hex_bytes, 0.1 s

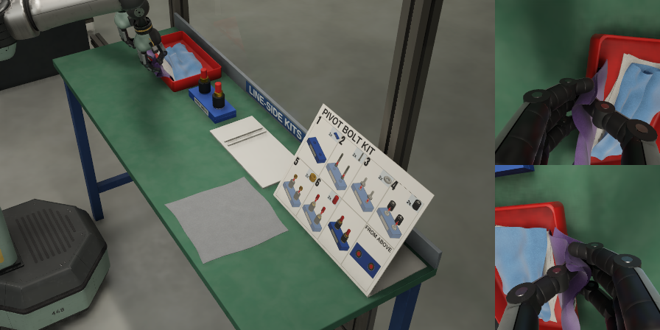R -316 1139 1895, 15 98 10, -85 18 -49, 0, tips 0 -8 143, 23 0 143, 0 8 148, -23 -4 144. L -406 1138 2050, 14 99 9, 84 -17 51, 0, tips 0 15 143, 23 8 143, 0 -3 147, -23 4 143. Base. Camera 1224, 0 64 77, 100 0 0

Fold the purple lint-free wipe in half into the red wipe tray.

800830789800800800FFF8008008008008008008008008008008008008017D2788800800800FFF800800800800800800800800800800800800800800800
